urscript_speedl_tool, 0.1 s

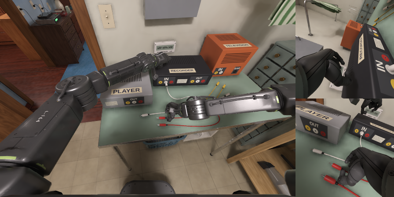R 93 499 303, -38 92 -12, -1 13 99, 13, tips 14 21 90, 14 57 92, 5 37 62, -9 34 55, -18 33 50. L 96 393 591, 17 78 61, -81 46 -36, 13, tips 15 -22 91, 14 -57 91, 5 -36 63, -8 -34 56, -18 -33 50. Base. Head 0 50. Camera 529, 0 77 64, 100 0 0

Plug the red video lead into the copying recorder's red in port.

speedl(in_tool([-0.003, 0.011, 0.068, 0.08, -0.01, 0.05]), a=5) # right
rq_move(214) # right
set_thumb([0.000, 0.000, 0.000]) # right
set_index([0.000, 0.000, 0.000]) # right
set_middle([0.000, 0.000, 0.000]) # right
set_ring([0.000, 0.000, 0.000]) # right
set_little([0.000, 0.000, 0.000]) # right
speedl(in_tool([0.000, 0.000, 0.000, 0.00, 0.00, 0.00]), a=5) # left
rq_move(215) # left
set_thumb([0.000, 0.000, 0.000]) # left
set_index([0.000, 0.000, 0.000]) # left
set_middle([0.000, 0.000, 0.000]) # left
set_ring([0.000, 0.000, 0.000]) # left
set_little([0.000, 0.000, 0.000]) # left
set_base([0.000, 0.000, 0.00])
set_head([0.00, 0.00])
